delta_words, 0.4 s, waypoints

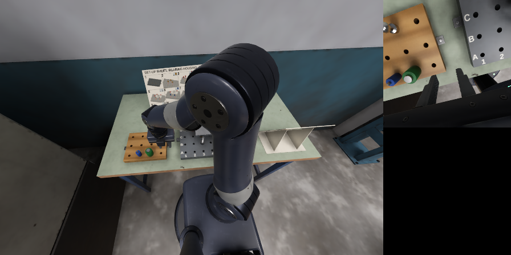R -132 575 293, 0 100 0, 100 0 8, 37. Base. Head -5 55. Camera 695, 0 82 57, 100 0 0

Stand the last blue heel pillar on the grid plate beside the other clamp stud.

R left 143 down 18 near 9 tipaway 0 B500500500
